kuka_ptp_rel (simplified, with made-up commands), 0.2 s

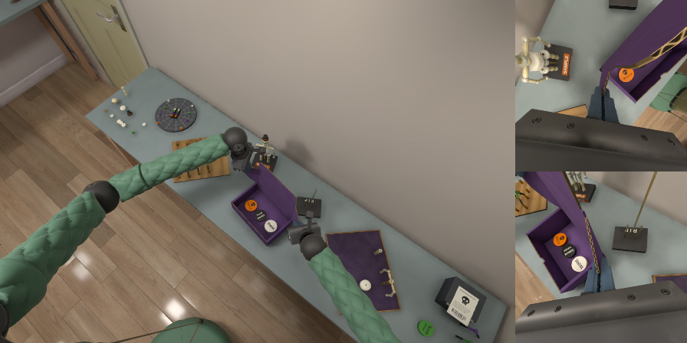R joints 66 40 -98 99 49 -33 26, 797 -56 155, 41 49 -77, 77 -64 0, 2. L joints 39 32 -41 86 55 -90 -39, 854 231 183, 7 -20 -98, -94 -33 0, 2. Torso joints 931. Base. Camera 442 -145 1266, 35 28 -89, 62 -79 0

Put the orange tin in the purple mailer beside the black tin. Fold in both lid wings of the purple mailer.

R: PTP_REL {A1 -3.78, A2 -0.59, A3 4.06, A4 1.80, A5 -9.63, A6 -6.23, A7 11.86}
R: GRIP(0.0)
L: PTP_REL {A1 -1.47, A2 -0.20, A3 1.15, A4 1.68, A5 -2.26, A6 0.26, A7 8.20}
L: GRIP(0.0)
SET_torso({t1 1.3})
